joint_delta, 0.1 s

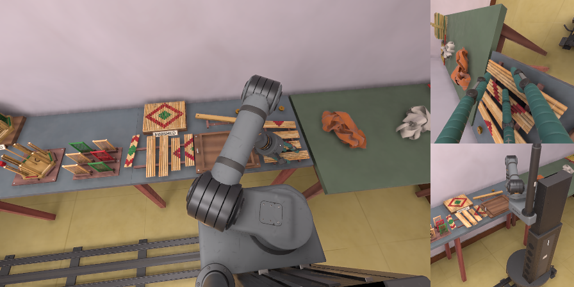R joints -73 104 74 109 -138 56 18, 370 -225 43, 0 -73 -68, -87 34 -36, 56. Torso joints 791. Base. Head -6 61. Camera 5 162 872, 48 -5 -87, -11 -99 0

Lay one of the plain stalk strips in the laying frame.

R495506513492486503509500
